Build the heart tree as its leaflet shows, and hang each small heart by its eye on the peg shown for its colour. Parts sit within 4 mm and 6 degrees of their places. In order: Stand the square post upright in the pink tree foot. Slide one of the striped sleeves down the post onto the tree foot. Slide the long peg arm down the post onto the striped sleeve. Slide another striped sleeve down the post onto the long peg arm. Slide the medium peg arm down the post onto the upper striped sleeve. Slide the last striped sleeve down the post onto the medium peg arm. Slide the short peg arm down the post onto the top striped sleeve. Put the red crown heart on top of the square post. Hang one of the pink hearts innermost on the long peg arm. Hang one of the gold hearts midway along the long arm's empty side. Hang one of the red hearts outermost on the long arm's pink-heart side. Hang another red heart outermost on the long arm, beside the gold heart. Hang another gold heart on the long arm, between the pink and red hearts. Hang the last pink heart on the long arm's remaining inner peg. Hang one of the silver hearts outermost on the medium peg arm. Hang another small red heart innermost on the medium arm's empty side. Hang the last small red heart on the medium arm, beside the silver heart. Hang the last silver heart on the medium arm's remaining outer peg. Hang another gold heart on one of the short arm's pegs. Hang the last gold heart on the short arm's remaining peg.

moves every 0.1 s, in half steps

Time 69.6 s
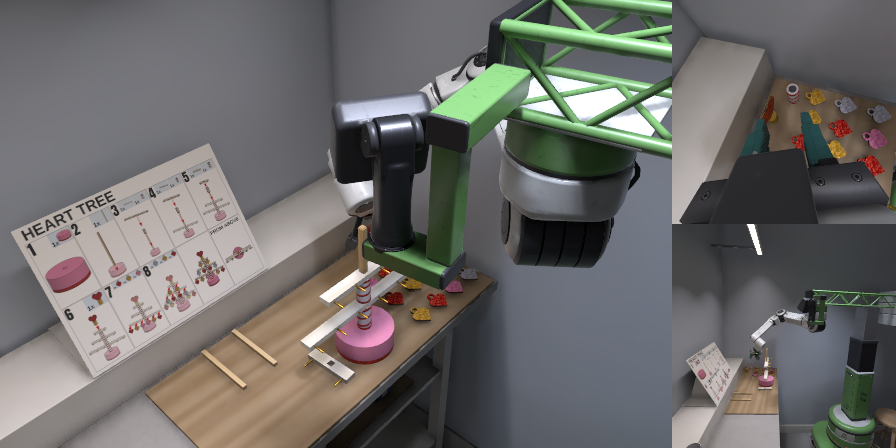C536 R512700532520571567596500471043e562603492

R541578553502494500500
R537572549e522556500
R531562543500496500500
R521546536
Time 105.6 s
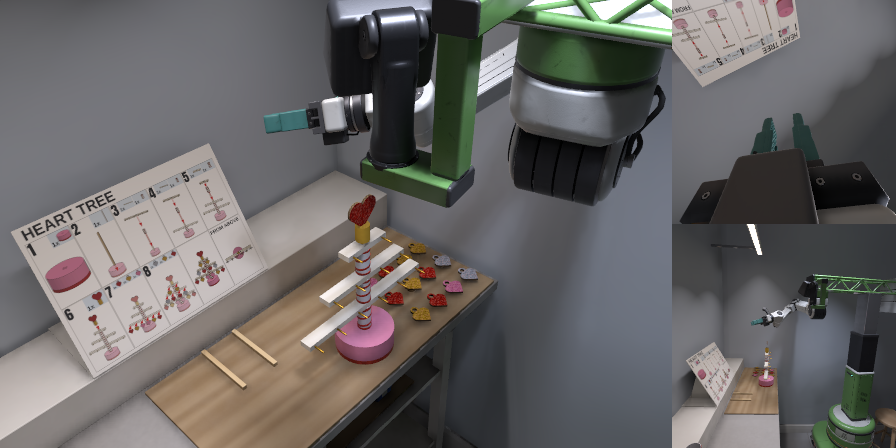C536 R465610473403518518476463410025e599576482

R521502536494522508500
R517502528496518506500
R512502520498514502500
R508500512498508502500
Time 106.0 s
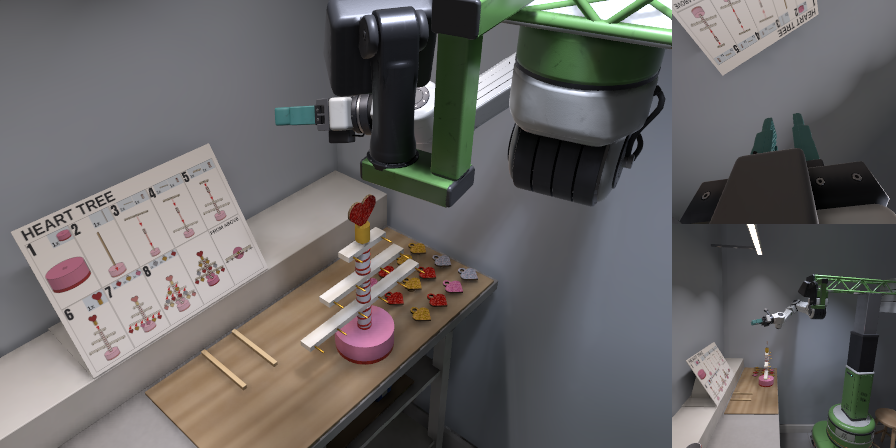C536 R468611480406515531465459415025e601578482

hold
hold
R500500498
hold
R500500500500500500525
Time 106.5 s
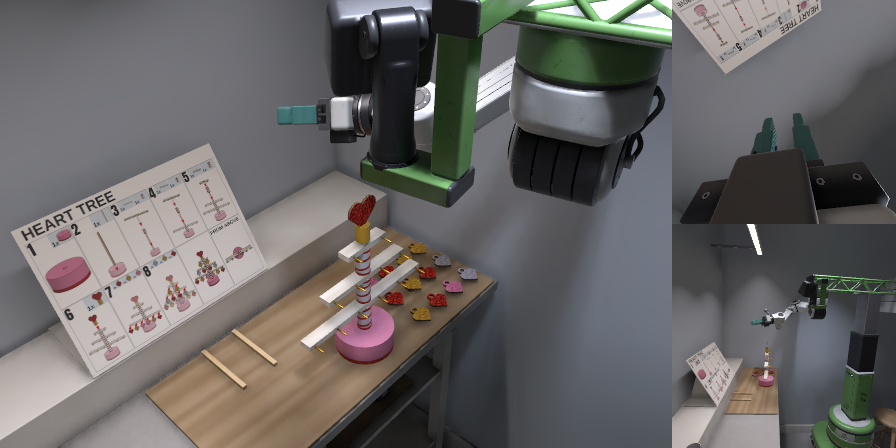C536 R469611480407514532465459416025e601579481

R492490494496498502500
R478478484488492506500
R463464473480488510500
R451450467474484515500
